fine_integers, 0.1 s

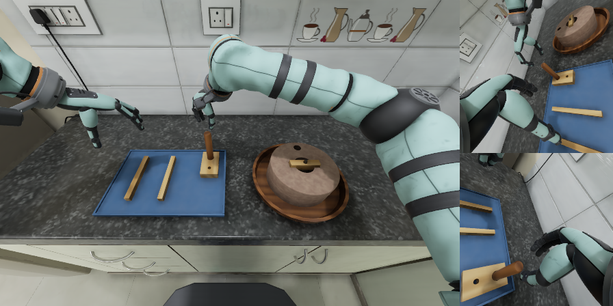R 543 72 191, 0 0 -100, 77 64 0, 38, tips 12 14 104, 20 64 105, 6 65 105. L 439 250 234, 0 0 -100, -70 71 0, 79, tips 13 7 104, 18 -85 105, 3 -85 105. Base. Head 0 38. Camera 166 2 470, 67 0 -74, 0 -100 0
54303,7161,19137,-13257,-28451,-34,3768,1236,1425,10415,2001,6441,10537,550,6466,10539,43935,25000,23424,11877,-29069,-73,7873,1258,653,10443,1808,-8472,10527,334,-8487,10488,0,0,0,11,6616

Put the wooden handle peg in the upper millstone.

54316,7128,18556,-13258,-28451,-29,3768,1247,1405,10416,1997,6446,10535,546,6428,10535,43936,24997,23424,11878,-29069,-75,7880,1236,694,10400,1808,-8477,10525,336,-8553,10459,-3,2,0,5,6614
